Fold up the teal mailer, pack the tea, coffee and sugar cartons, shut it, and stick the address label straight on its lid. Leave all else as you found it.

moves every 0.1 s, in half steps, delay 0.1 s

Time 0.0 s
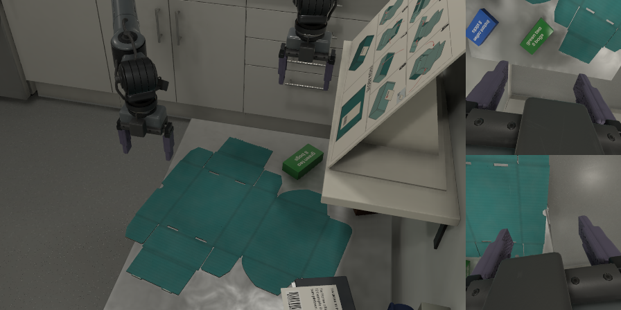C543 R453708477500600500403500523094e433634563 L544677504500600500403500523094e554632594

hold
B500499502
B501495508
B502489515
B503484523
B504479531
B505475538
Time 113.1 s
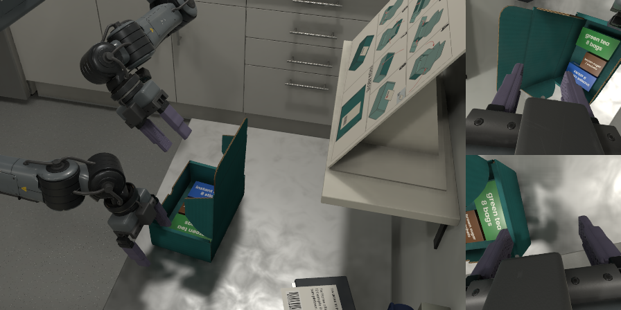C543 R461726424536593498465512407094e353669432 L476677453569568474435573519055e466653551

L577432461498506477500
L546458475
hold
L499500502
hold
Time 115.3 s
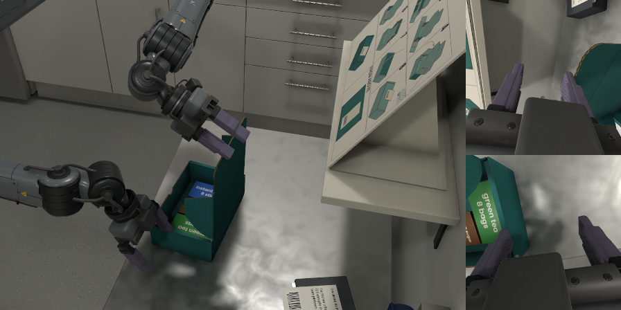C543 R461730424538593500465514407094e352669431 L504670441581549469454587517054e487626541

R492512502 L449530519501500503500
L446546519505502511500
L450564517507502522500
L463574511512500532500
L482560505515500539500
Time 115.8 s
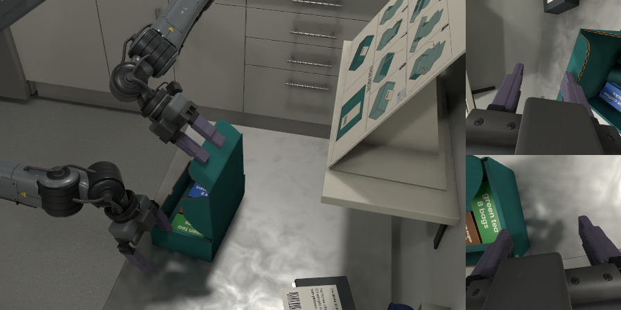C543 R461730424538593500465514408094e352669432 L492680445575559471445581521054e482634544

L481566507517500546500
L474580509520500552500
L467568514514500541500
L451558522e455530520
L447552522501500503500e499506538
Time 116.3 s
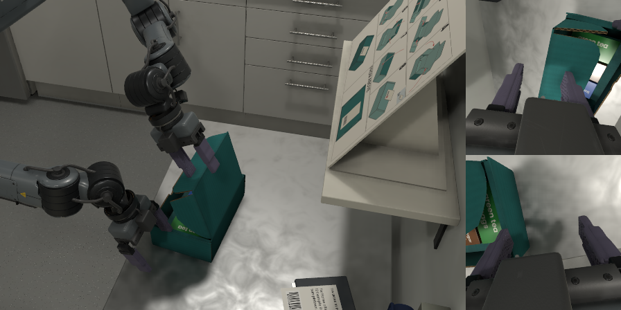C543 R461730423538593500465514408094e352669432 L485695448547586482419550531055e453660543

L451554522
L458558520
L463564519
L474564514
L486558510
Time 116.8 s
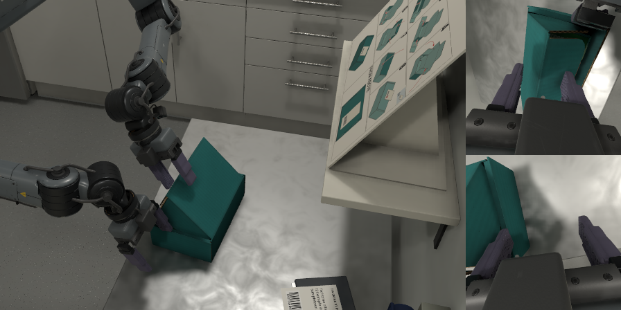C543 R461730424538593500464514408094e352669431 L473710452547587482419550531055e456660551

L494550506
L496544507
L498536506
L499530504
L491524506505500511500
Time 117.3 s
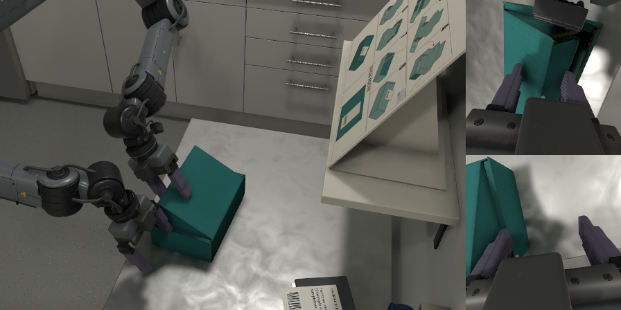C543 R461730424538593500464514408094e352669431 L471721453547586482419550531056e460657550

L478518512510500524500
L472520513513500531500
L478522512512500532500
L483526510509500523500
L487530508505500511500
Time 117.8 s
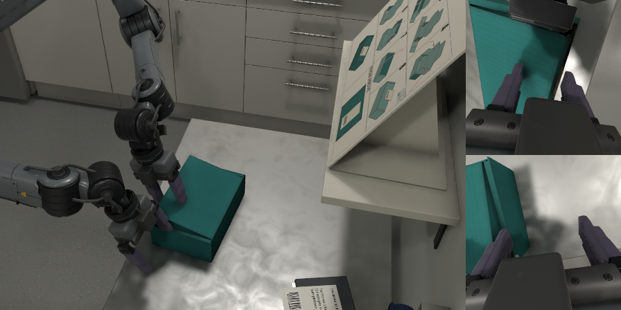C543 R461730424538593500465514408094e352669432 L466726455527596489410529534055e444665548

L493528507
L497524505
L498518503
hold
L498506503
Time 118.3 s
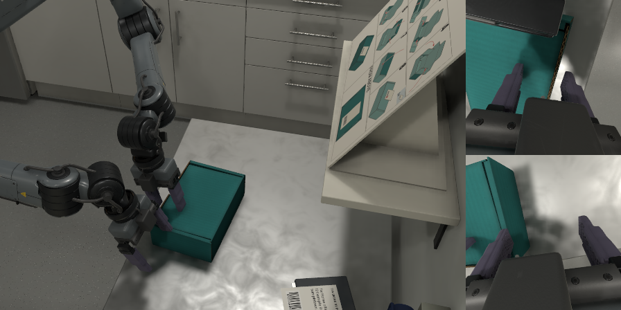C543 R461730424538593500465514408094e352669431 L466731456525596490410527535055e443665547

hold
hold
R490496500 L498492503
R487472498495500504460 L498472503501500503489
R500450478488490499460 L512458511496494502500
R519442443478478493460e508494460 L538456526492486504500
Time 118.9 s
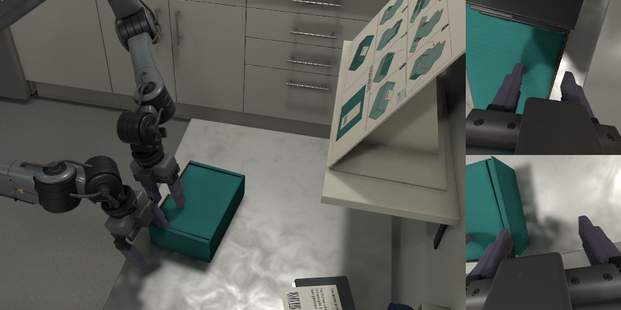C543 R459726423537593498465512407094e352669433 L465727456524597490410526534055e442666548

R541454431466464486460e505484417 L556458538484476509500
R556474442456450483460e504468377 L557462541478466512500
R563490453450444481469e515454360 L556466545477460513500
R567494454449442480500 L559468545474458514500
R569496455448442477500 L564474545474458514500
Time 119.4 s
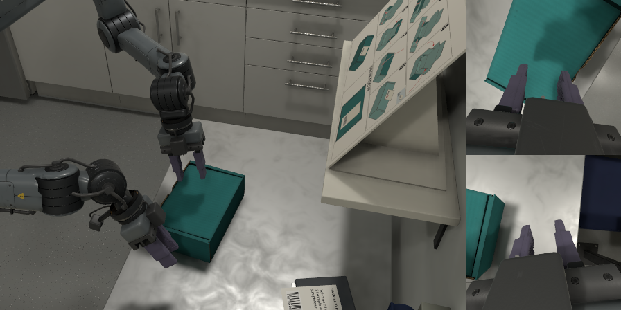C543 R473717407554583483507476403030e354663408 L480716467518596479402519502044e429670554

R571498459448442477500 L564480548476460515500
R571498459449442480500 L566482549474460514500
R572496457449442480500 L567484548475458512500
R571496459450442478500 L547490537484468509500
R572498462450440478500 L519496515493488503500
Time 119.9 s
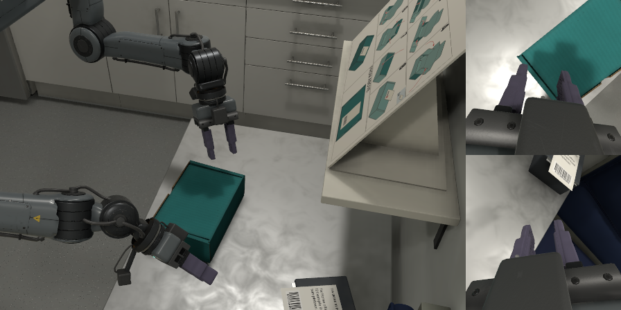C543 R493716395578561485543431442030e365653389 L498711480517591462408501461044e414670542

R574506465450440478500 L505500503
R576514474450442478500 L502500501500500500500
R578530485461456483500
R581548494480476491500
R573550503491490496500
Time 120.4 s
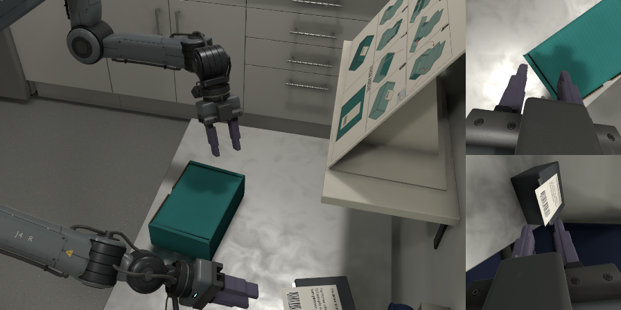C543 R514721387590543504543410499030e384650387 L499711481517590461409500459044e414670540

R542528506496496499500
hold
hold
hold
R525506505
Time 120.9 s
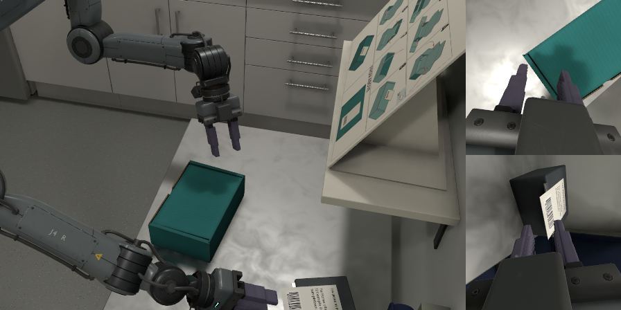C543 R521726387590542506542409503030e398651394 L499711481517591461409500459044e414670540

R547510505503500499500
R544504506
R528502502500502500484
R513502499
hold
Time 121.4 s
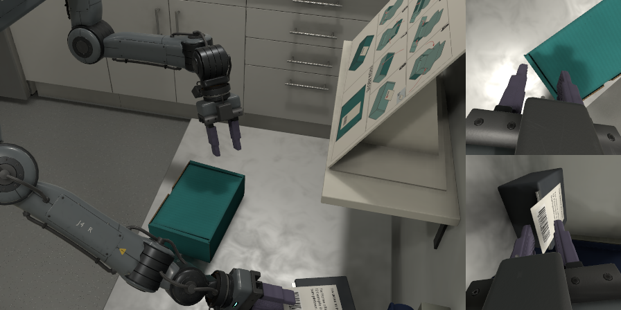C543 R530727388591542506542409502030e410650402 L499711481517591461409500459044e414670540

R504496501
R503496499500500500472
hold
hold
hold
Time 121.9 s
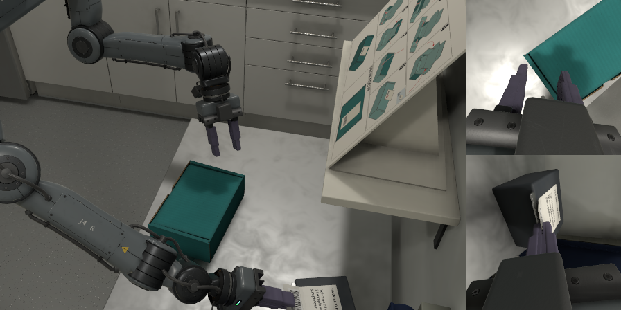C543 R531726389591541506541409502000e410649402 L499711481517590461409500459044e414670540

R497504501501500503500
R497500501
R497494501
R496484499
R491472499
R484458499
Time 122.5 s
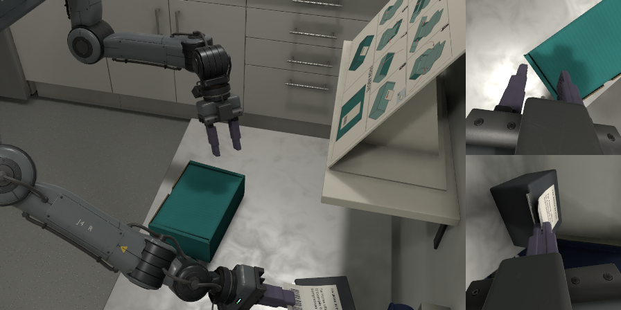C543 R531724389591542506542409502000e408649399 L499711481517591461409500459044e414670540

R478444500
R463434511500506500500
R447430529500512500500
R437452561501516498500
R437480590501516498500
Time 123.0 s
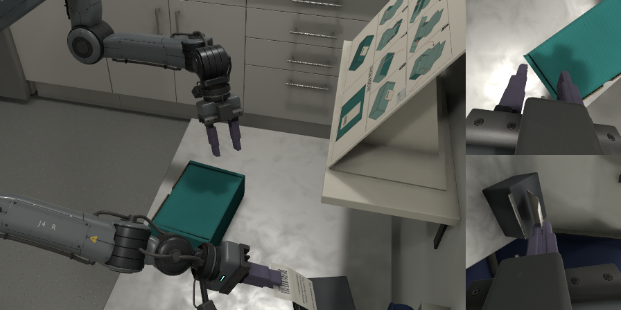C543 R522708391590543501543410500000e389648387 L499711481517590461409500459044e414670540

R439498604501516498500
R439502604500516500500
R438502603500516500500
R439502604501516498500
R439504604501516498500 L500500500
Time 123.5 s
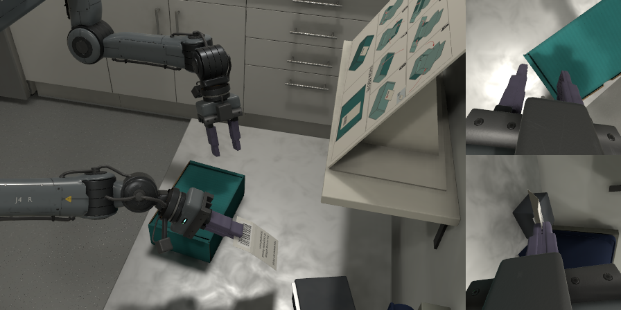C543 R504706418590543488542410493000e375657395 L499711481517591461409500459044e414670540

R439504604498516499500
R441502602498516499500e492538584
R439502601500516500500e493534592
R439502601500516500500e491532603
R441502598498516499500e490526607
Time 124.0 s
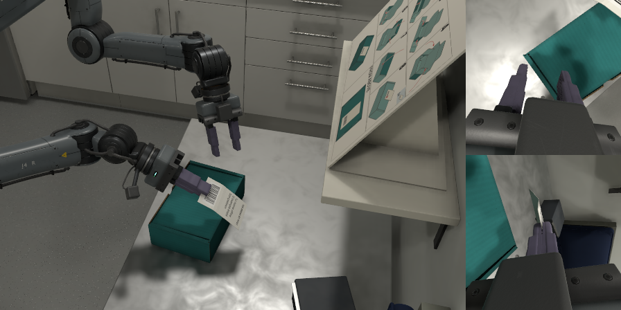C543 R487707447587543474541410487000e371667416 L499711481517591461409500459044e414670540

R465502563498510499500
R488500521
hold
R502500497
R502504501500502500500
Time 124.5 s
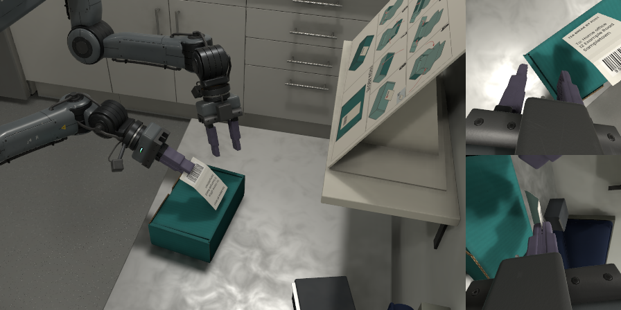C543 R479707461585542468539409485000e369671431 L499711481517590461409500459044e414670540

R496522502
R488544504 L498500496
R481556507 L486504467
R479558510 L474508432500502500500
R480552508 L469518414
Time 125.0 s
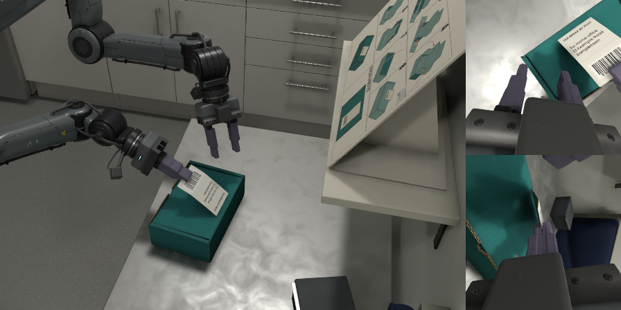C543 R477715462584542467539409484000e368671433 L498711478517590461409500459044e414670541

R484544506 L467526410
R487532505 L469538424
R489520505 L476546443500500500500
R493510503 L487548469
L495548489
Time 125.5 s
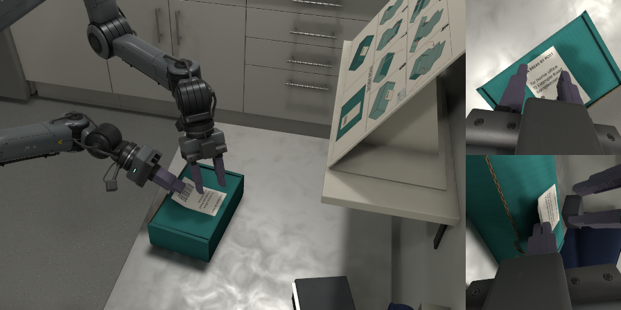C543 R472726464584542467539409484000e367671436 L489720457517591462408500460044e425670547

L500540500
R500500500499500502512 L499528502
L500516500
hold
hold
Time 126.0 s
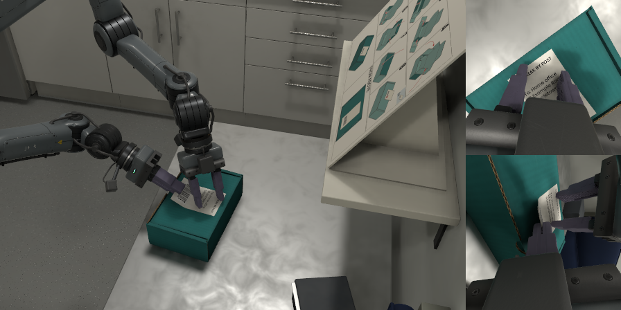C543 R472726464584542467540409485000e366671437 L489727455518591461408501460044e428670549

hold
L499514502
hold
R496500502
R493496503
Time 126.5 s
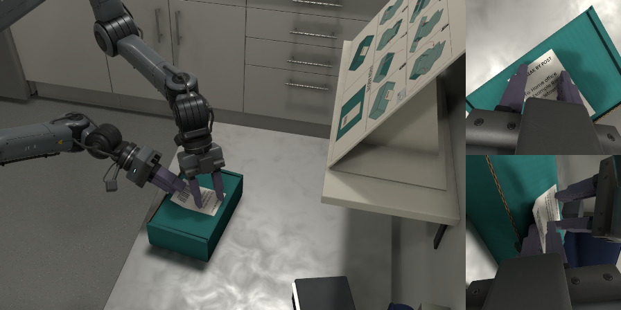C543 R473726464584542467539409485012e367671437 L489727455518591462408501460044e428670549

R477488509
R462478513 L499512502
R446472519 L499496502
R437468518e446494509 L496476502
R440466486e423486496 L482468505
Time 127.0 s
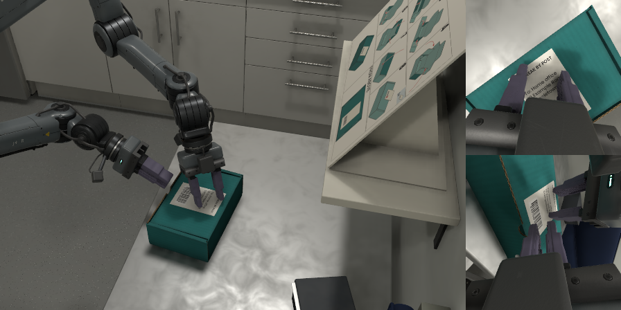C543 R463721467584543467540410485012e361671436 L489726456517591462408501460044e427670549

R444470443e424480459 L465480513
R451474416e443476428 L458494513
R456478412e457472418 L462504513
R461484411e463466415 L479518510
R465488409e469462417 L493528503
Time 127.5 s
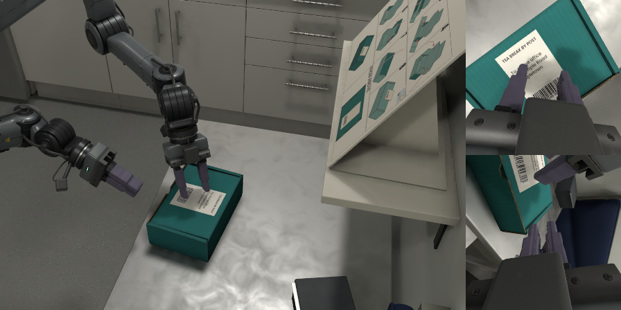C543 R448713450584543467540410485012e343665423 L480724459517591461408500460044e421671554

R469490407e473456419 L501528498
R469490407e477450419 L503524499
R466490407e479446421 L500514500
R468492411e482446427 L498516503
R480494443e491464456
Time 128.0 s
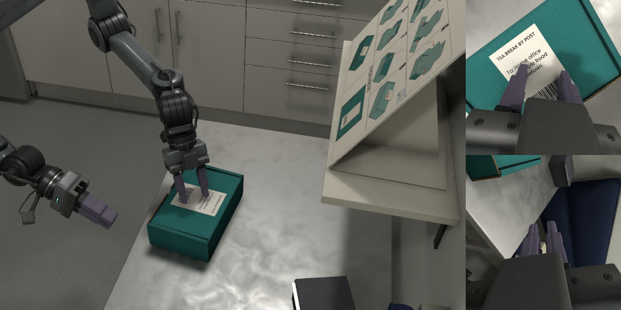C543 R439710424584543467540410485012e335652400 L480728459518590461408501460044e422671555

R493498481
hold
hold
L498490503
R498500499500502500540 L497466508
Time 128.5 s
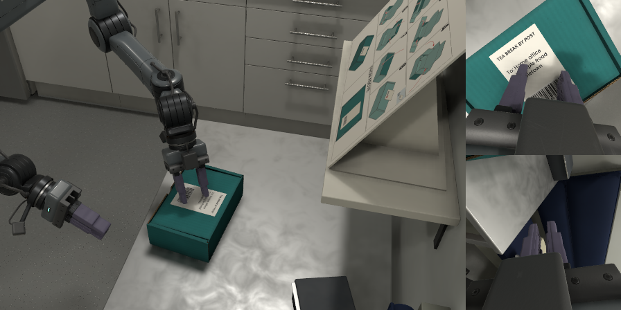C543 R437710419584543467540410485012e334647394 L480728459518591462408501460044e423671556

R496496495500502500540 L498440532
R495494489500500500540 L498434567500498500540
R495494487500500500540 L499446591503490492540
R495494487500500500540 L501458599504482483540
R495492489500500500540 L502468605506480480540
